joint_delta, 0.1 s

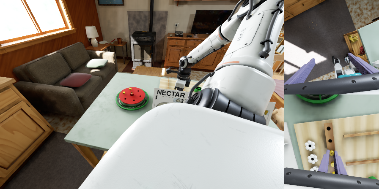R joints 19 124 -76 99 -51 41 -38, 155 -648 42, 0 0 -100, 1 -100 0, 16. L joints 145 23 -124 73 -42 100 -141, 464 177 409, 0 0 -100, 0 -100 0, 128. Torso joints 396. Base. Head -62 40. Camera 110 -75 525, 36 -68 -64, -88 -47 0

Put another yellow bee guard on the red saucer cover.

R505517506506506514496484 L500501500501500500500500 B500500500 E500500
